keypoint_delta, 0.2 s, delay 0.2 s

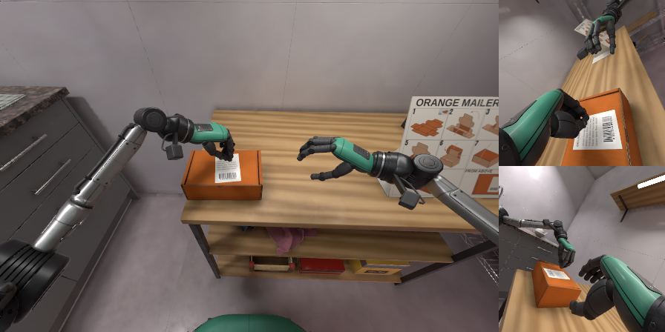R 154 352 330, -70 69 22, -58 -71 40, 50, tips 15 14 124, 21 79 125, 4 79 125, -12 80 121, -27 82 109. L -69 383 394, 22 97 11, -87 25 -43, 0, tips 15 -48 122, 22 -54 125, 4 -50 125, -13 -51 121, -27 -53 109. Base. Head 0 39. Camera 1286, 0 73 68, 100 0 0

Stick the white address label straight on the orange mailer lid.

R500500500497497502502503498t500500500i500500500m500500500r500500500 L473486494497500502504497509t500517502i500489501m500488501r500490501l498489502 B500500500 E500500
